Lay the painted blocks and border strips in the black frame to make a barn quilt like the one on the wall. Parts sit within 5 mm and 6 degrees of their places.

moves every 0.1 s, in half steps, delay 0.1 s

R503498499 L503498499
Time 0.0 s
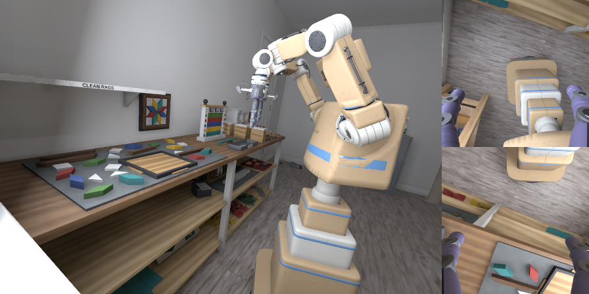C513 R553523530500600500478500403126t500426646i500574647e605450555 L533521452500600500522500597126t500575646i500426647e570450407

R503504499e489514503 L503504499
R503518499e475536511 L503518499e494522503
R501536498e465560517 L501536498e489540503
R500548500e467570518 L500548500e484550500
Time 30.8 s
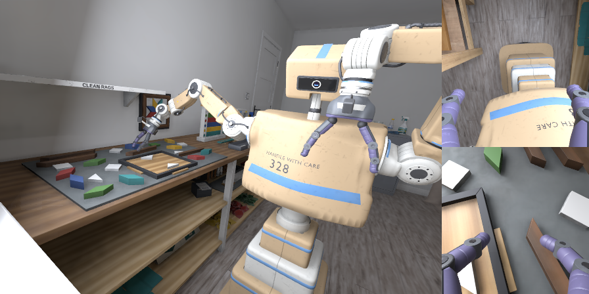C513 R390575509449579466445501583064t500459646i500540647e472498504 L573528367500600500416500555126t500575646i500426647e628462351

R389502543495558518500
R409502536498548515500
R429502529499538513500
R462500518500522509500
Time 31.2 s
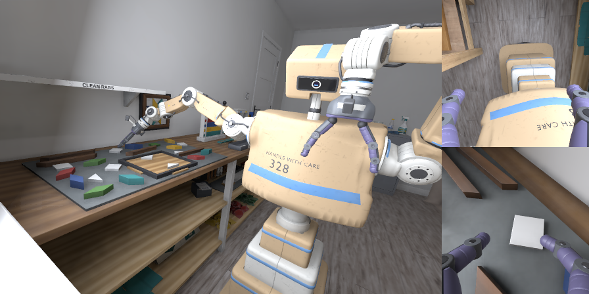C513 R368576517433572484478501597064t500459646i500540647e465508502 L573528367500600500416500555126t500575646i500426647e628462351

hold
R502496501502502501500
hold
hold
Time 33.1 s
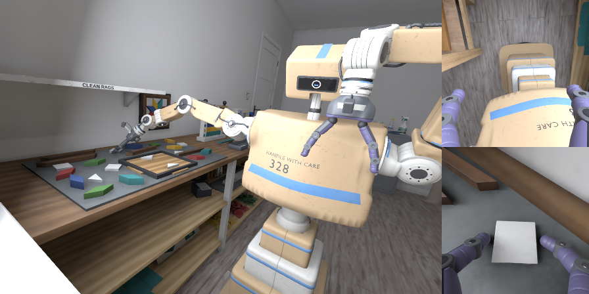C513 R365585519430571489484500599064t500459646i500540647e462515502 L573528367500600500416500555126t500575646i500426647e628462351

hold
Rt500505500
Rt500505500i500495500
Rt500505500i500495500
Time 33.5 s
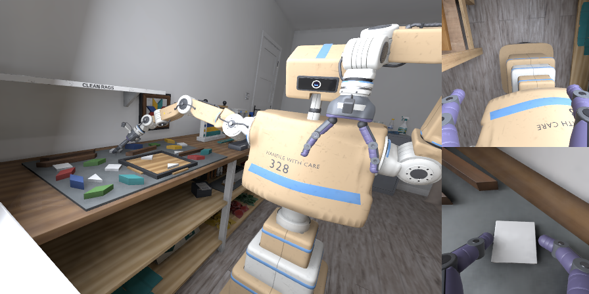C513 R365585519430571489484500599056t500465646i500537647e462515502 L573528367500600500417500555126t500575646i500426647e628462351

Rt500505500i500495500
Rt500505500i500495500
Rt500502499i500497499
Rt500505499i500492499
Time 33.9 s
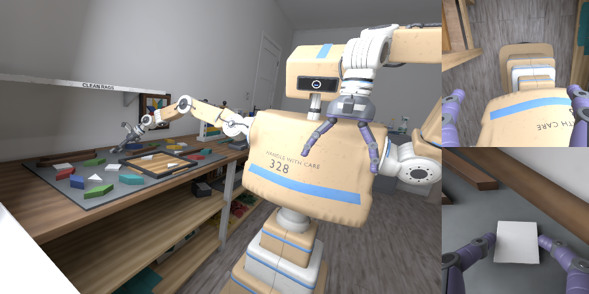C513 R365585519430571489484500599051t500468646i500536647e462515502 L573528367500600500416500555126t500575646i500426647e628462351

Rt500505499i500490498
R504494500t500506499
R504482500i500489498
R504466500
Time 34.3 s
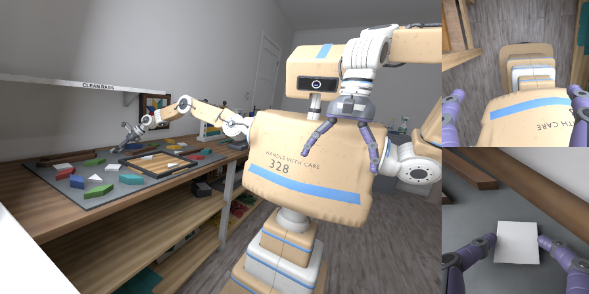C513 R365584519430571489484500599049t500469646i500535647e463514502 L573528367500600500417501555126t500575646i500426647e628462351

R507450499500504500500
R516446495500512500500i500491499
R536462488499526502500
R560480479499542502500e532408479
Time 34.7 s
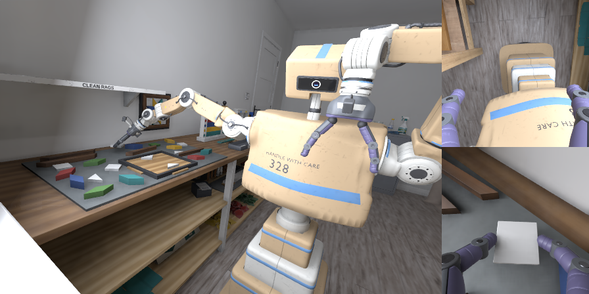C513 R368576518429571495493500600049t500469646i500535647e466502500 L573528367500600500417501555126t500575646i500426647e628462351

R586492470500558500500
R601496463499570497500
R607496461499574497500
R606496463499576497500
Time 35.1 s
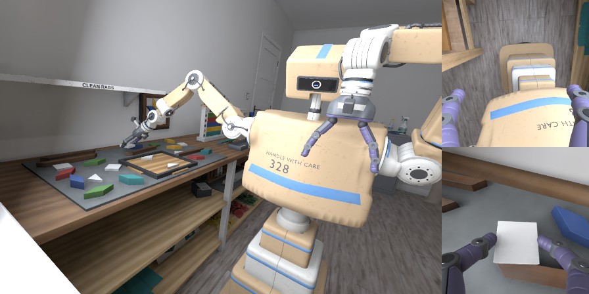C513 R390575511436571531544501590049t500469646i500535647e472484491 L573528367501600500417501555126t500575646i500426647e628462351

R607496464501578498500
R605498465501578498500
R604498467501580498500e461510439
R605498469501582498500e461520443
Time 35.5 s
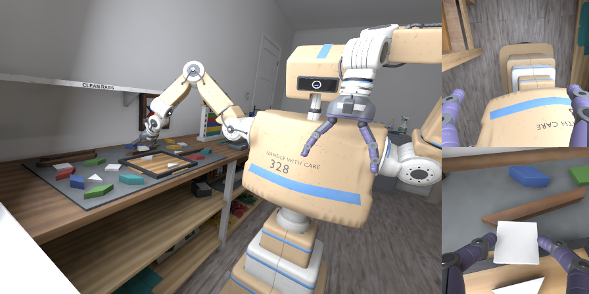C513 R411575504462571560584500554049t500469646i500535647e468481478 L573528367500600500416501555126t500575646i500426647e628462351

R605498469500582500500e465518439
R605500469498582499500e471514433
R602502470499580497500
R604504471499582497500
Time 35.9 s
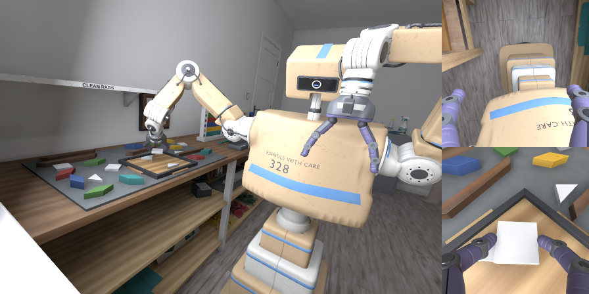C513 R430575499493570571600501509049t500469646i500535647e463483467 L573528367500600500416500555126t500575646i500426647e628462351

R604510471498582499500e485516473
R600512474498578499500e490510476
R585512479499566497500e492510491
R564512484497552498500
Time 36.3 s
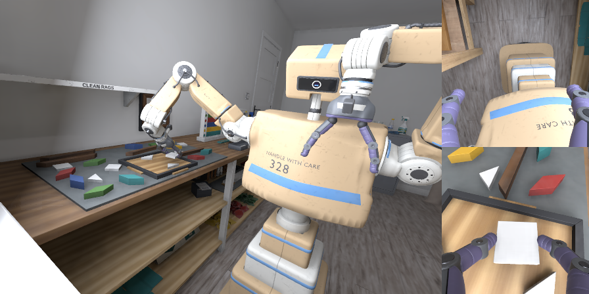C513 R450577494529570565591501459049t500469646i500535647e461485463 L573528367500600500416500555126t500575646i500426647e628462351

R535508490497530498500
hold
hold
R504498500
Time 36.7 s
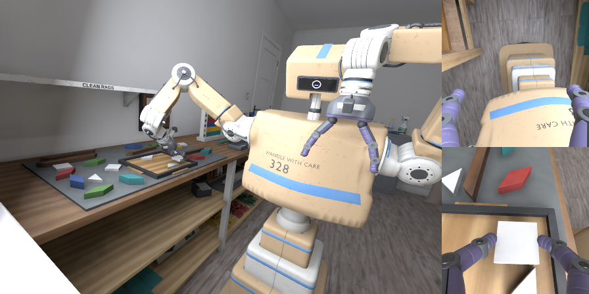C513 R454578492538571560585500447049t500469646i500535647e460486465 L573528367500600500416500555126t500575646i500426647e628462351

hold
R502502501
R502508501497500501500
R502516501
R503518502
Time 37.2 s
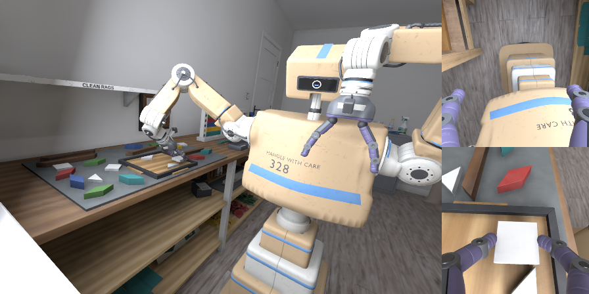C513 R454580492538571559585499447049t500469646i500535647e459487466 L573528367500600500416500555126t500575646i500426647e628462351

R502514501
R502510501
hold
hold
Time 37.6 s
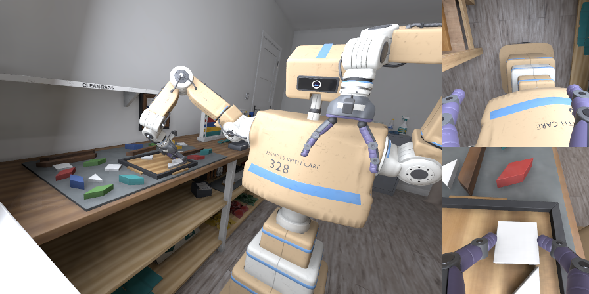C513 R454583493538571559585499447049t500469646i500535647e458489466 L573528367500600500416500555126t500575646i500426647e628462351

hold
Rt500504499i500493499
R503494499t500501500i500498500
Rt500499500i500501500
R503492499t500497500i500504500
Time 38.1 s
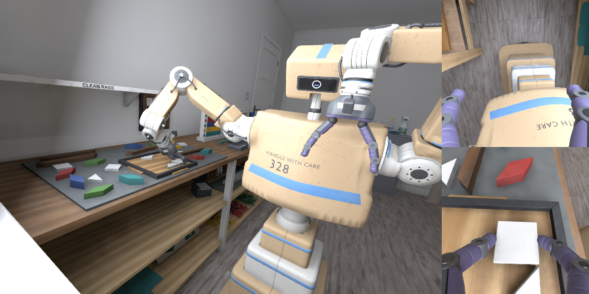C513 R454583492538571559585499447051t500468646i500536647e458489466 L573528367500600500416500555126t500575646i500426647e628462351

R503484502t500496500i500505500
R503474502
R502468505500498500500t500496500i500500499
R498466515500496500500i500499500
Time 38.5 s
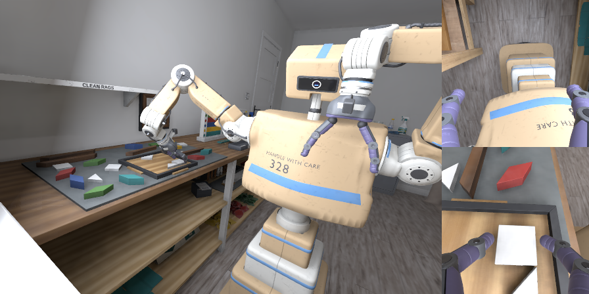C513 R454579493537571559585499448059t500464646i500540647e460486466 L573528367500600500416500555126t500575646i500426647e628462351

R491476536500490500500
R483488559502482501500i500499500
R473494584502472501500
R469494604502464501500
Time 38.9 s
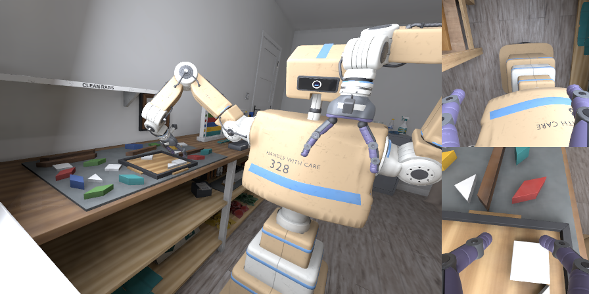C513 R450576504530571563591499458059t500462646i500538646e463483470 L573528367500600500417500555126t500575646i500426647e628462351

R466494614500462500500
R466494614500462500500
R467494612501462503500
R467494612503462504500
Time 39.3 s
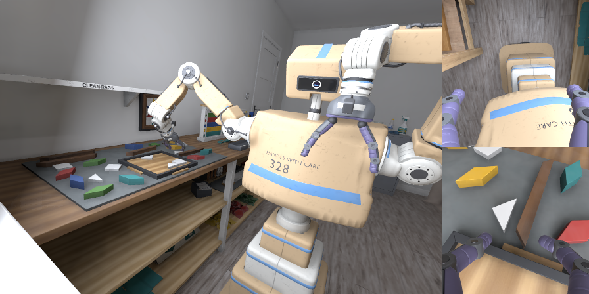C513 R442575528513572569599499483059t500462646i500538646e467482479 L573528367500600500417500555126t500575646i500426647e628462351

R466496614501460503500
R465496616501460503500
R466496614501462503500
R464496613501462503500
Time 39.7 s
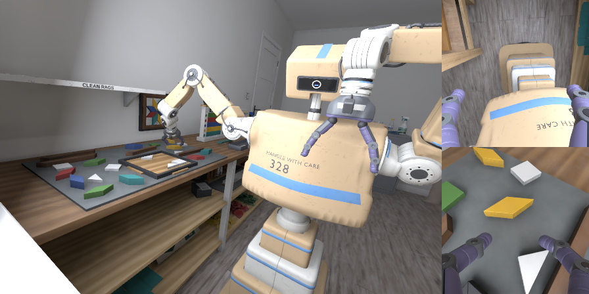C513 R434575551494572570600499509059t500462646i500538646e472483489 L573528367500600500416500555126t500575646i500426647e628462351

R463496615501460503500
R464498617501460503500
R465498616501462503500
R465498616501462503500
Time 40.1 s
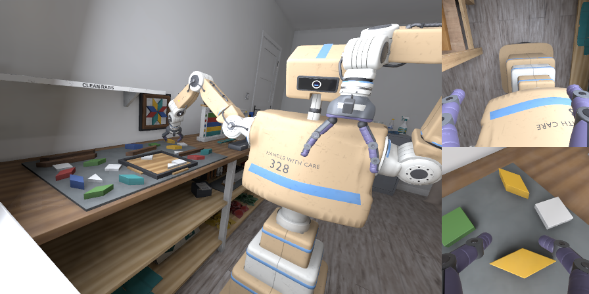C513 R426576575476572565594500535059t500462646i500538646e475488500 L573528367500600500417500555126t500575646i500426647e628462351

R465498618501460503500
R466498614501462503500
R469498595502466501500
R474498570502474501500e522596554
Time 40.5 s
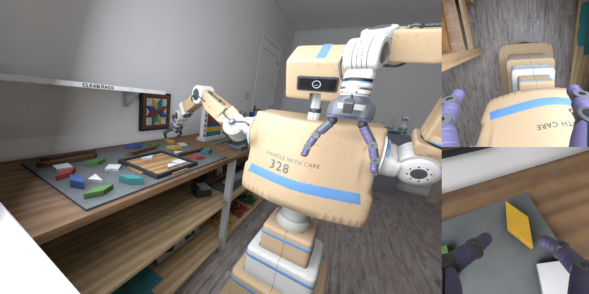C513 R419576597460572557582500557059t500462646i500538646e478505513 L573528367500600500417500555126t500575646i500426647e628462351

R487498536502486501500
hold
hold
hold
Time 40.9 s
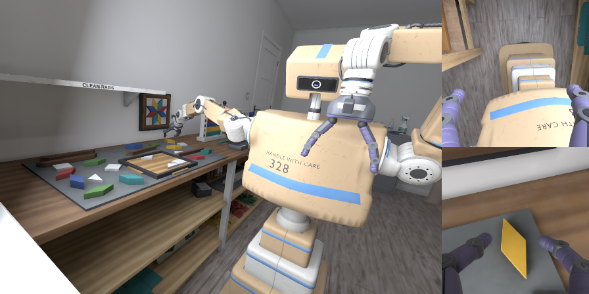C513 R417576602456571555578500562059t500462646i500538646e480512517 L573528367500600500416500555126t500575646i500426647e628462351

hold
hold
hold
R501498498
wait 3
